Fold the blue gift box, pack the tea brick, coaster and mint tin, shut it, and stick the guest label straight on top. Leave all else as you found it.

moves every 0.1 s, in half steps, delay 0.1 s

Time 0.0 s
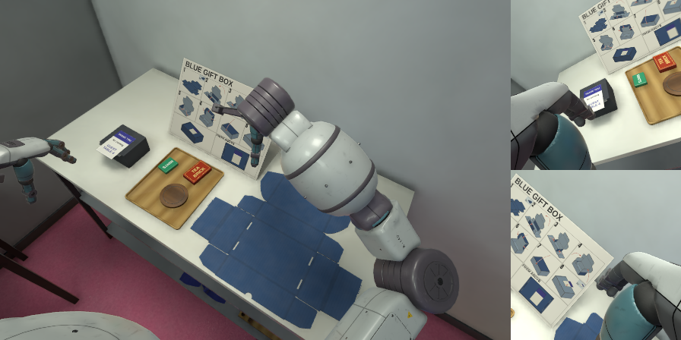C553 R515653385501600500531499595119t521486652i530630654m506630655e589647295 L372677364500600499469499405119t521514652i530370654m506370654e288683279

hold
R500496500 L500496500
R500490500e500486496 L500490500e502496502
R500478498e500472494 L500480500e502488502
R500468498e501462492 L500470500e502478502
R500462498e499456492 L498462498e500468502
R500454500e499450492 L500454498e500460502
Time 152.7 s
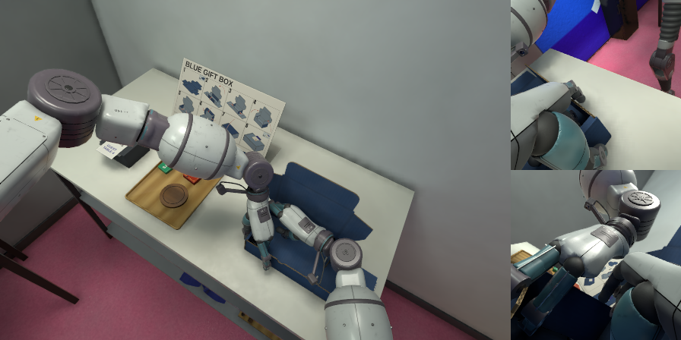C553 R526712357455576546446436554039t522518644i522600644m508554593e565682209 L510720343480598508448483584042t528445649i530340630m507426654e415606358

R502520502
R500522502i500496501
R500526502i501494501
R500528502i501492501
Ri501490501
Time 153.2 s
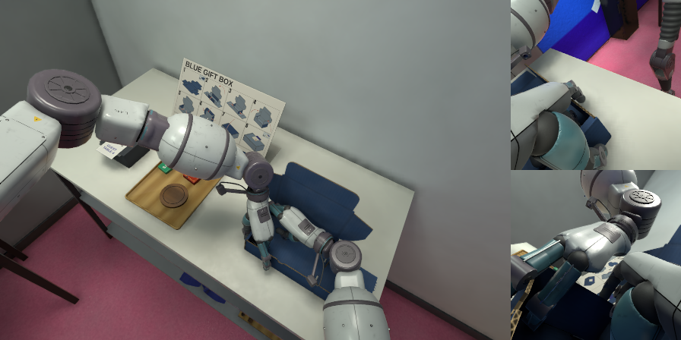C553 R526714356454575547447434553041t522518644i522605644m508554593e563683209 L510720343480598508448483584042t528445649i530340630m507426654e415606358

R502522502496500498500i501488501
Ri501486501
Ri502484501
R500520504i502482500
Ri502481500
Ri502480499 Lt495497500m499503500
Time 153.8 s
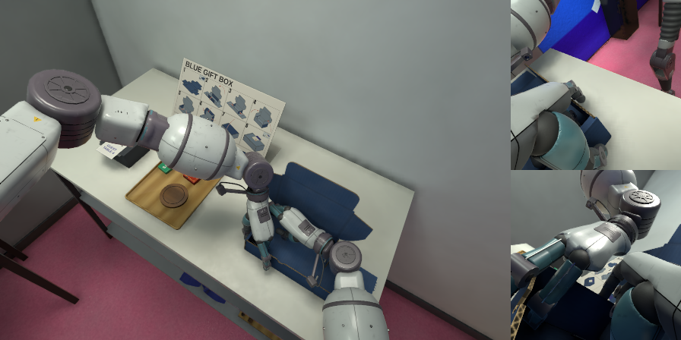C553 R526714356454575548447434553041t522518644i522605645m508554593e562683209 L510720343480598508448483584042t528446649i530340630m507427654e415607358

Ri502479499 Lt494493499m498505500
Ri503478499 Lt494489497m498507500
Ri503478498 Lt495484495m499508500
Ri503478498 Lt495481492m501509498
Ri503477498 Lt495480491m502510497
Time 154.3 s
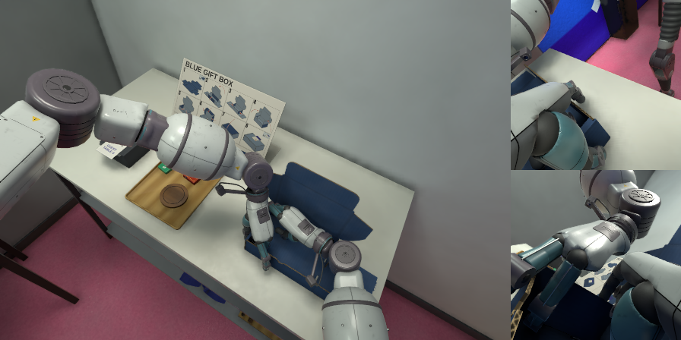C553 R526713357454575548447434553040t522518644i522603645m508554593e562683209 L509719343480598508448482584042t525446651i529340630m504427656e415606358

Ri503477497
Ri503476497
hold
Ri503476497
Ri503476496
Ri503475496
hold
R506528498i504475496
R510526497e510494497
R515526493i504475496
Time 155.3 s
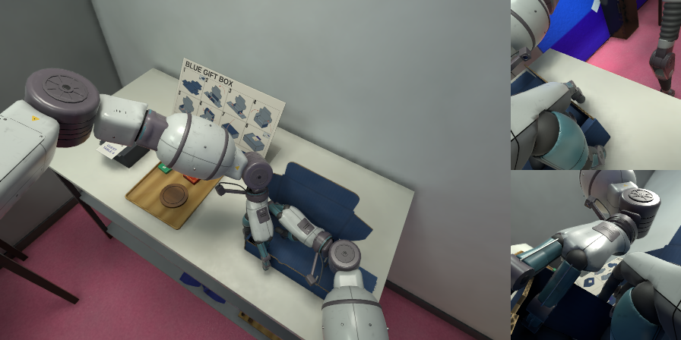C553 R526713357454575548447434553039t522518644i522600645m508554593e562683209 L510719343480598508448482584041t525445651i529340630m504427656e414606358

R515528493i503474496
R515532493i503473495
R515534493
R515538493
Ri504471494 Lt492498498m502504497
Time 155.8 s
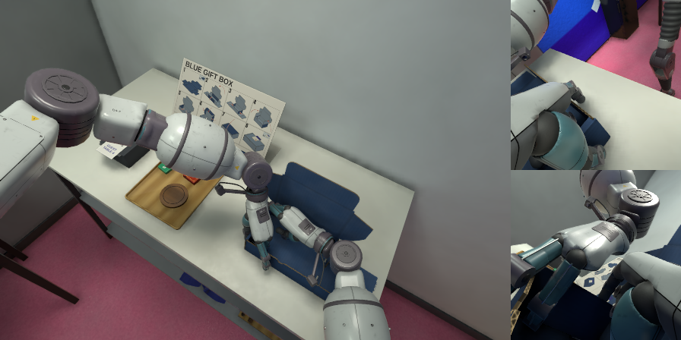C553 R526713357454575548447434553040t522518644i522602645m508554593e563683209 L509719343480598508448482584041t525445651i529340630m504426656e414606358

Ri504469494 Lt491498497m503504496
Ri504468493 Lt489500497m503505495
Ri505467493 Lt489498497m503508495
Ri505466492 Lt491493495m502510496
Ri505465492 Lt493488494m501512497
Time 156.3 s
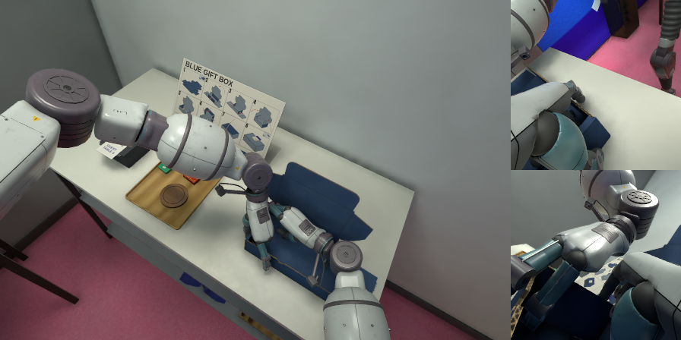C553 R526713356454575548447434553041t522518644i522604645m508554593e563683209 L510720343480598509448482583045t521448650i529340630m507426653e415606358

R512536495i504465491
R508536497
R502536500i505466492 Lm497505501
R502536500 Lm497507501
Ri504469493 Lm498509500
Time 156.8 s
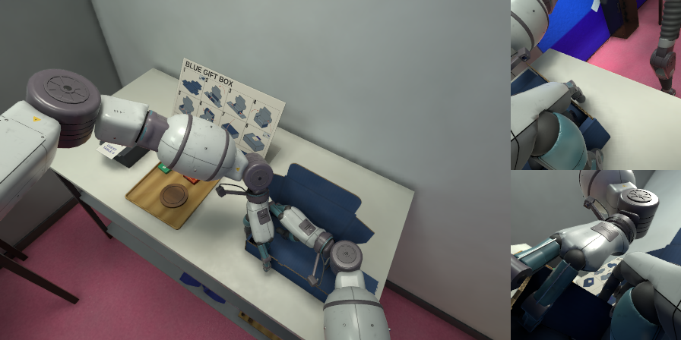C553 R526713357454575548447433553038t522518644i523598643m508554593e563683209 L510720343481598509448482584045t519448650i529340630m505426655e415606358

Ri504471494 Lm500510500
Lm502511498
Lt500501502m501507499
Ri504472495 Lt501499502m500504499
Lt502496501m500502499
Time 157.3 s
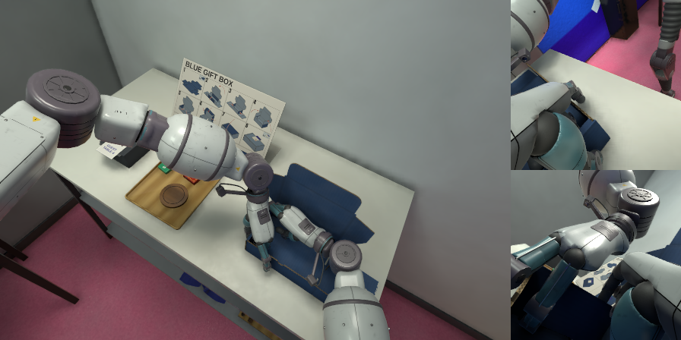C553 R526713357454575548447433553038t522518643i523597643m508554593e563683209 L510720342480598508448482584046t518450651i529340630m504428656e415606358

Ri504472496 Lt502494500m500500499
Ri504472496 Lt503493498m500499499
L499512510500498502500t502495498m500498499
Ri504473496
hold
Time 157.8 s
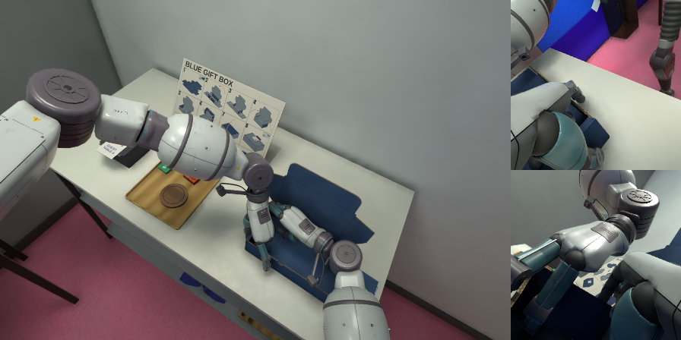C553 R526713357454575548447433553038t522518643i522598644m508554593e563683209 L510720343480598508448482584044t521447652i529340630m503424654e415606358

Lt499506501m500502502
Lt500507501m500505502
Ri503473496 Lt500508500m501507501
Lt500502500m500506501
L497512510t500499500m500504501
L497512510m500502501
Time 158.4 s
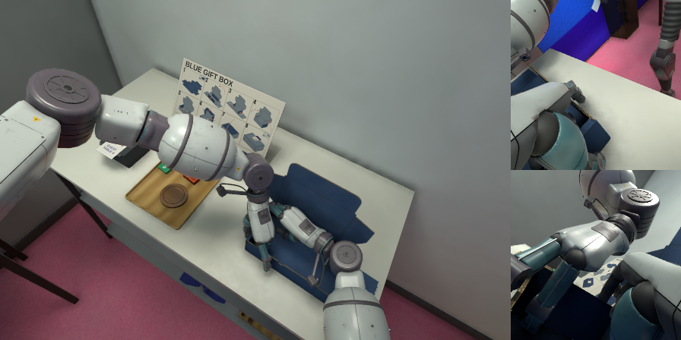C553 R526713357454574548447433553038t523518644i522598645m508554593e563683209 L510719342480598508448482584049t520454652i529340630m503428656e415606358

L499508508m500499500
Ri504473495 L500506506m500498499
L502502506m500496498
L502496504t500500501m501496498
L502492504m501498498
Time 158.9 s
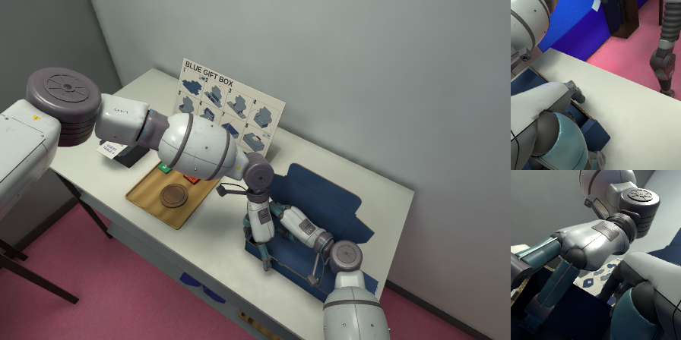C553 R526713357454574548447433553038t523518644i522598644m508554593e563683209 L510719343479597509448481583050t521452652i529340630m503423656e415606358

Ri503474495 L502492504m501502499
Lm500506500
Ri503475496 L502502502m500510501
hold
Lm500510500
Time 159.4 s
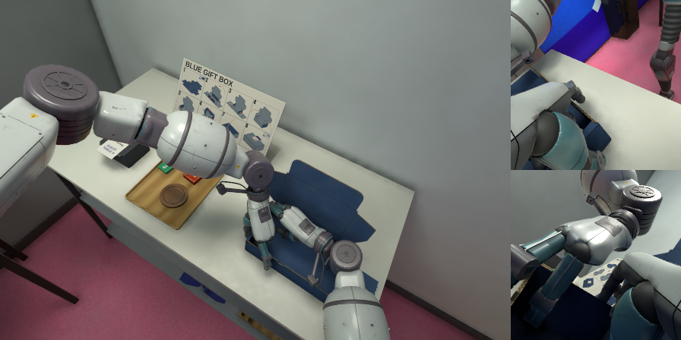C553 R526713357454574548447433553038t522518643i522598644m508554593e563683209 L510717342479597508448482583048t520452653i529340630m503426657e415604358

Lm500508498
Ri503475496 Lm501507497
R502538498 Lm501501497
R502528498i503476496 Lm501496498
R502516498 Lm502493499
R502504500 Lm502494498
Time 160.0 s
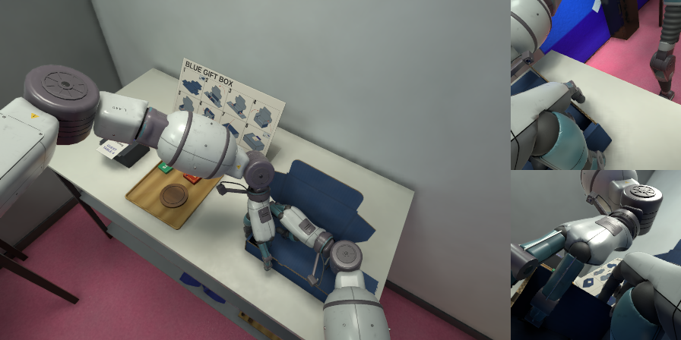C553 R526712357454575548447434553037t522518643i523596645m508554593e564683209 L510717342479597508448482583049t520452653i529340630m503425656e415604358

R502496498
R506494494i502484496 Lm500503499
R509496491i501490497 Lm499510500
R509504493i500495498 Lm498510501
R504514494i499499499 Lm498510501
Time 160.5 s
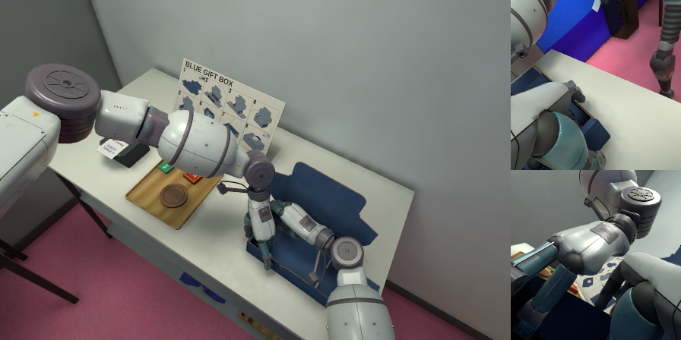C553 R527709357455576547446435554031t522518643i524583643m508554593e566681209 L510717343479597509448481583052t520452653i530340630m504420656e415604358

R502524496i499502499 Lm499511499
R502528496i499503500 L498508502m501513497
R502532496i499504500 Lm503512494
R504534496i499503501e498502498 Lm504506496
R502536496i499501501 Lt500499499m504499497
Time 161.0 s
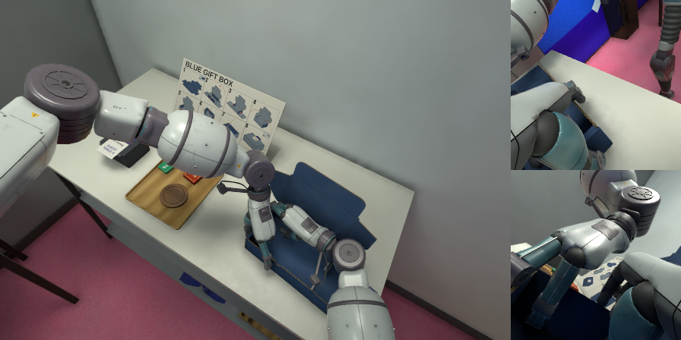C553 R528711356455576547446435554035t522518643i523593643m508554593e565682208 L510717343479597508448482584047t520452653i529340630m501428657e415604358

R502536498i499499501 Lm503495498
R500534500i499497501 Lt500501499m503493499
Lt500501499m502494499
Ri500492501 Lt500499498m500497500
Ri500490501 Lt500498499m497503501
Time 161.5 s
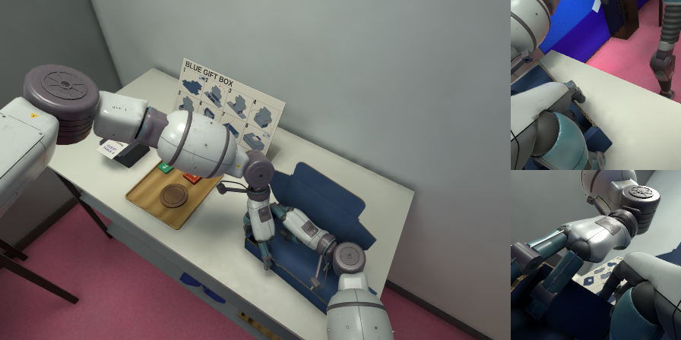C553 R528713355454575548447434553040t523518644i522603644m508554593e564682208 L510717343479597508448482583051t521452652i530340630m506421655e414604358

Ri500489501 Lt500498501m497510501
Ri501488501 Lt501494500m497510501
Ri501487501 Lt502490498m498510500
Ri501486501 Lt503488496m500508499
Ri501485501 Lm502506498
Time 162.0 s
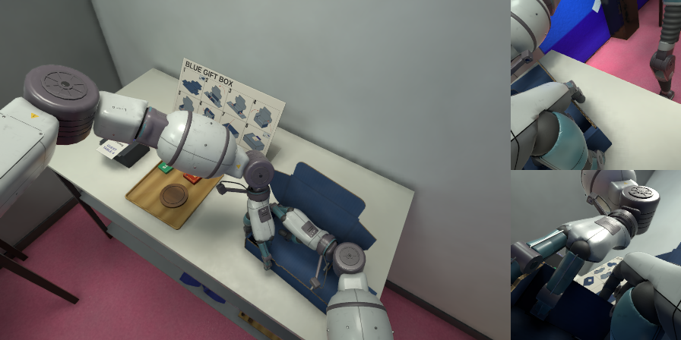C553 R528714355454575548447434553040t523518644i522603644m508554593e564682208 L510717343479597508448482583046t521450652i529340630m501427657e414604358

R502526500i501484500 Lt502492497m504503497
R504528500 Lt502494497m503497498
R506528498i502482498
R506532496i502481498
R506522498 Lt499505502m500503499
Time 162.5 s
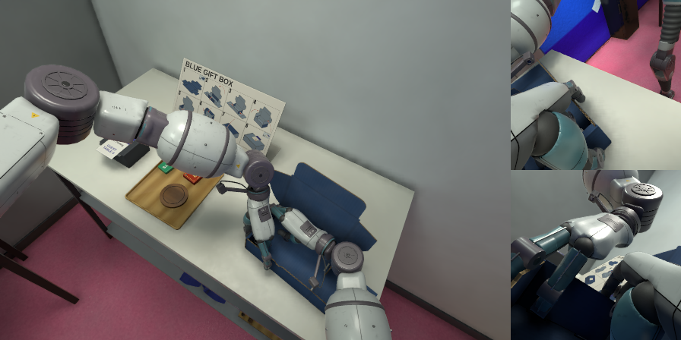C553 R528716356455576547446435554038t523518644i522599646m508554593e564683208 L510717343479598508448482584045t522447651i530339629m504423656e415604358

R508522497i501486497 Lm499505499
R508524497 Lm499508498
Rt499498500 Lm500510498
Rt499497500i501486497 Lm502511497
Ri501486496 Lm503511497
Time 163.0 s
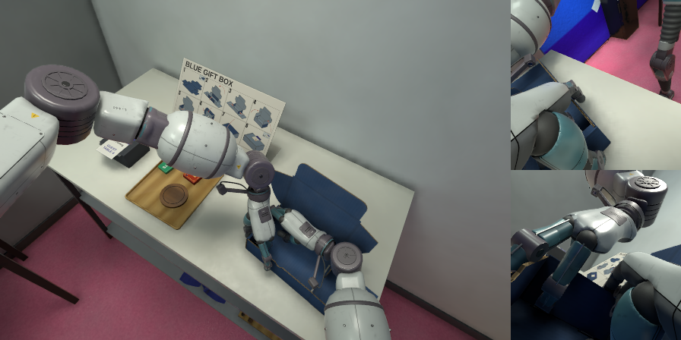C553 R528717356456577546446436555036t523520643i522598646m508554593e564682209 L510717342479597509448482584049t521451653i530339630m501425656e415604358

Rt499496500 Lm504510495
Rt499495500 Lm504509494
R502502502500500500500 L502502502500500500500m504507495
Rt499494500i501487497 Lm503507495
Lm501506496
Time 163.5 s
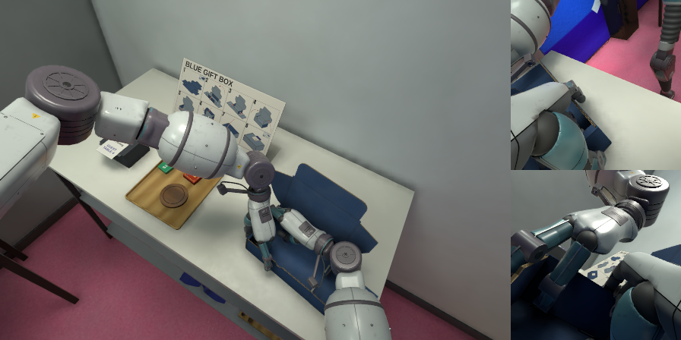C553 R528717356457578545445438556037t522518643i522597644m508554592e565682209 L511717342480598508449482584048t521452653i530340630m505426655e415605358

Rt500501500i501491498m500500501 Lm498504497
Lm497504499
Ri500493498 Lm497504500
Lm497504501
R505516492500500502500i500494498 Lm498504501
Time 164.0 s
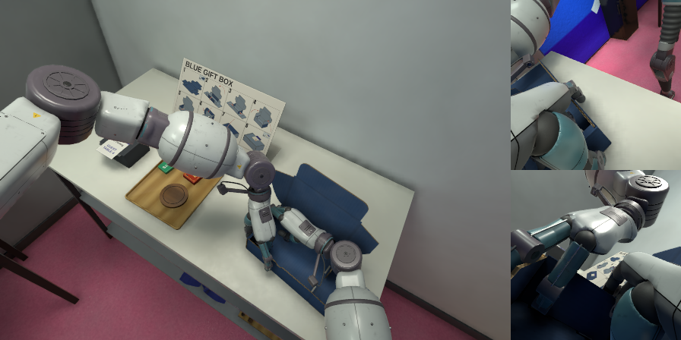C553 R528717356456578546445437555036t522517643i523594644m509554593e564682209 L511717342480598508449482584049t521452653i530340630m503426655e415604358

R507526488502500504500i500495499m500501501 Lm500503501
R505528488502500504500i500495499 Lm503503500
R505526490i500494499 Lm504503498
Rt502496501 Lm504503496
Rm500500499 Lm504501497
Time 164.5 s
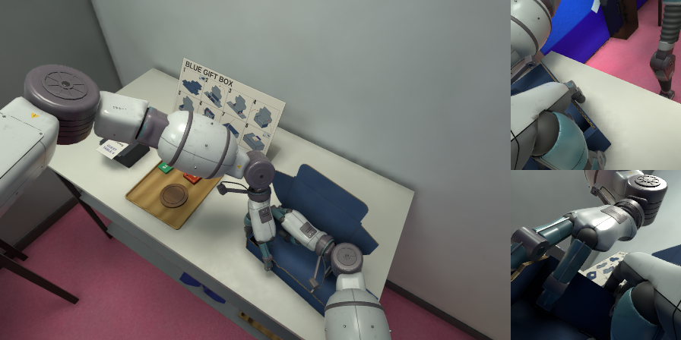C553 R528717355456577546446436555035t521522643i522599645m509555594e564682208 L511717342480598509449482584048t521452653i529340630m502425657e415604358

Rt502493501 Lm503501497
R500520496500502502500t502492501m500499499 Lm502502497
R500516496494504500500t503491501 Lm499503498
R500512496490508495500t503491500i501490498m500499499 Lm497505500
R500508498490508493500i501490499 Lm497506501
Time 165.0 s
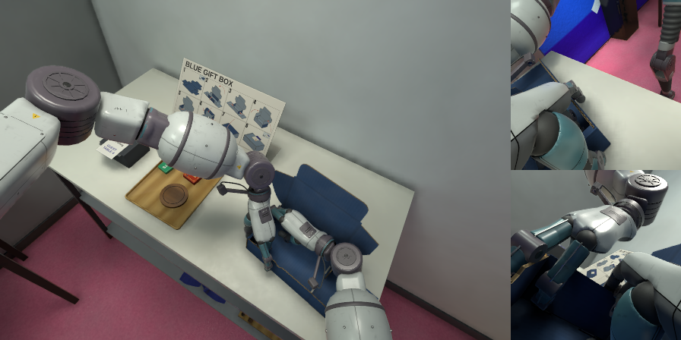C553 R529718355458579545446438557037t522520643i522600645m508555594e565682208 L511717342480598508449482584049t521452653i529340630m506424654e415605358

R498506498489508491500t502494500 Lm498508500
R500504500489508491500t501496500i501490499 Lm499507501
R500502500487510491500t499501500
R500500500487510491500t498504500e532468502 Lm501503500
R500502500490506493500t498505500 Lt501496498m503500498
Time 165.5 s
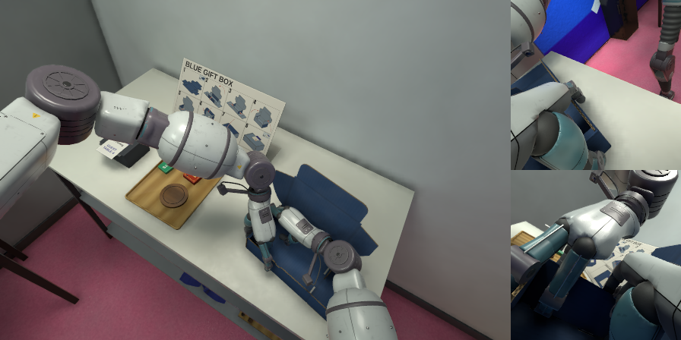C553 R529716355467585541447448567043t524513643i522598645m509554592e571677206 L511717342480598508449482584047t521452653i529340630m501428657e415604358

Lt501493497m503495498
Rm500501501 Lm503492499
Ri500494499 Lt501493496m503493498
Ri500495499 Lt501492496m502497498
Rm500501502 Lt501493497m500504499
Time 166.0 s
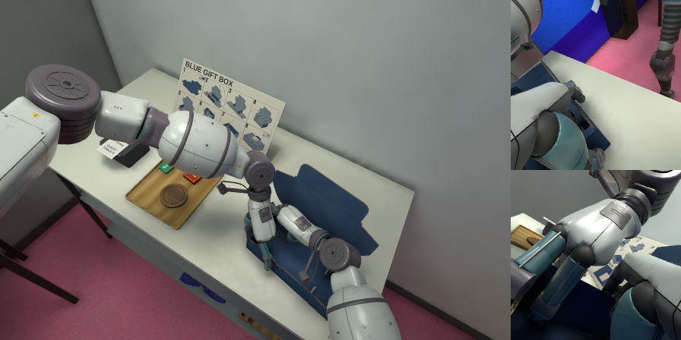C553 R529716355471587539447451570036t522518643i523595645m509554592e574674207 L511717343480598509449482584047t522448651i529340630m505420656e415604358

Ri500496499 Lt498505503m497510501
Ri500497499 L496502502t498508505
Ri500498499 L494502504t498509504m497510500
Lt499505502m499512499
R500510498i500497499m499500500 Lt500501500m501512497
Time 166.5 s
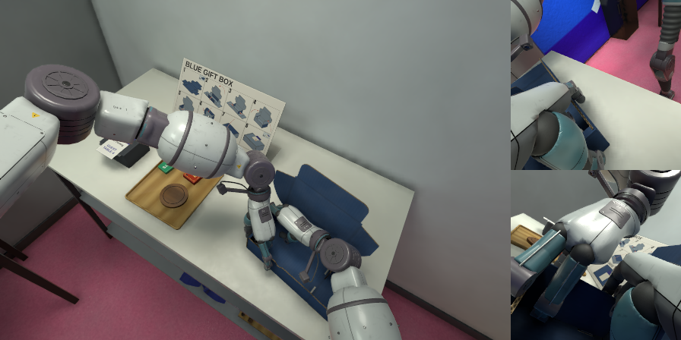C553 R529716355471587539448451570038t522518643i523597645m509555594e574674207 L510717342480598508448482584049t521452653i529340630m502424657e414604358

R500512498i500497499 Lm503511495
Lt500499500m504504496
Rm500499499 Lt500499500m503498498
R500500502500500500500 L500500500500500500500t501494498m503494499
Lt501497499m503493499
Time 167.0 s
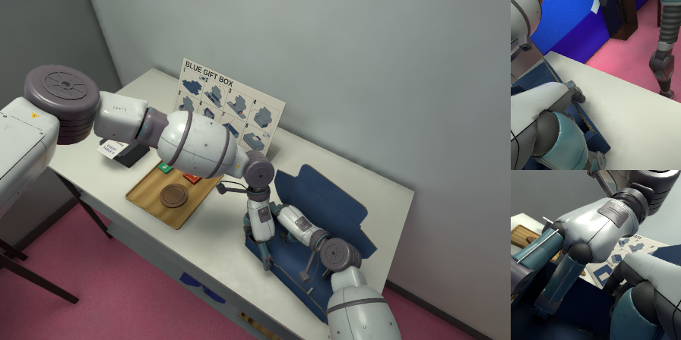C553 R529716355470587539448451570038t522518643i522598644m508555594e574674207 L510717343480598508449482584049t521453653i530340630m503427656e414604358

Rm500499499 Lm503494498
Lt501497498m501498499
Ri499498500 Lt500498498m498504500
Ri499499500 Lt500500498m497510501
R500506498 L500502502
